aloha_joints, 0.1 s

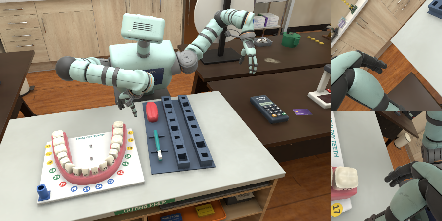R joints 135 55 -93 96 -99 148 -27, 457 -131 107, -6 9 -99, -82 -57 0, 69, tips 13 -1 104, 18 80 105, 4 80 105. L joints 78 145 -37 116 150 -76 32, 417 414 221, -1 0 -100, -100 0 1, 81, tips 13 10 103, 18 -89 104, 3 -90 105. Torso joints 77. Base. Camera 1342 -210 733, -79 21 -58, 26 97 0
[1.370, 2.537, -0.652, 2.027, 2.620, -1.321, 0.567, 1.00, 0.013, 0.010, 0.103, 0.018, -0.089, 0.104, 0.003, -0.090, 0.105, 2.356, 0.965, -1.630, 1.684, -1.729, 2.587, -0.474, 0.85, 0.013, -0.001, 0.104, 0.018, 0.080, 0.105, 0.004, 0.080, 0.105, 0.077, 0.000, 0.000, 0.000]

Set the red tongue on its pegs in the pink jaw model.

[1.371, 2.537, -0.653, 2.028, 2.619, -1.320, 0.566, 1.00, 0.013, 0.010, 0.103, 0.018, -0.089, 0.104, 0.003, -0.090, 0.105, 2.426, 0.810, -1.596, 1.774, -1.746, 2.563, -0.546, 0.85, 0.013, -0.002, 0.104, 0.018, 0.080, 0.105, 0.004, 0.080, 0.105, 0.077, 0.000, 0.000, 0.000]
